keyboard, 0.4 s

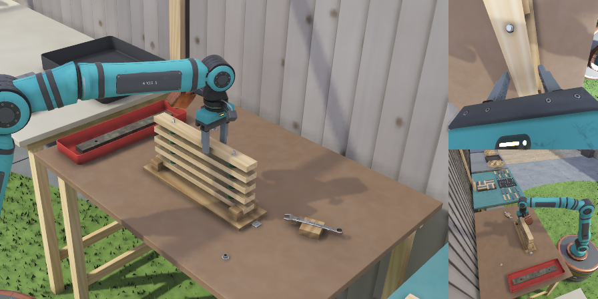R -2 861 1472, 0 100 0, -71 0 -71, 60. Camera 1052, 2 51 86, 100 -3 0

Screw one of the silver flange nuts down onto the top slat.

> a1 r8 w1 z3
